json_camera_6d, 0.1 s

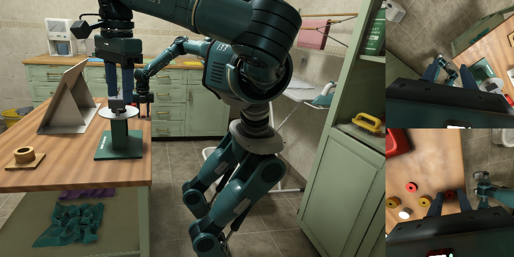R -261 -72 1266, -5 91 40, 98 -3 19, 35. L -163 -78 537, -7 92 40, -73 -32 60, 52. Base. Camera 469, 6 -91 -40
{"right": {"position": [-0.261, -0.072, 1.266], "rotation": [-0.181, -0.405, 0.896, 0.982, -0.026, 0.187], "gripper": 0.035}, "left": {"position": [-0.163, -0.078, 0.537], "rotation": [-0.676, 0.248, -0.694, -0.734, -0.318, 0.601], "gripper": 0.052}, "base": [0.000, 0.000, 0.000]}

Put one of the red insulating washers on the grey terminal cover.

{"right": {"position": [-0.260, -0.071, 1.266], "rotation": [-0.183, -0.405, 0.896, 0.982, -0.029, 0.187], "gripper": 0.000}, "left": {"position": [-0.163, -0.078, 0.537], "rotation": [-0.676, 0.248, -0.694, -0.734, -0.317, 0.601], "gripper": 0.052}, "base": [0.000, 0.000, 0.000]}
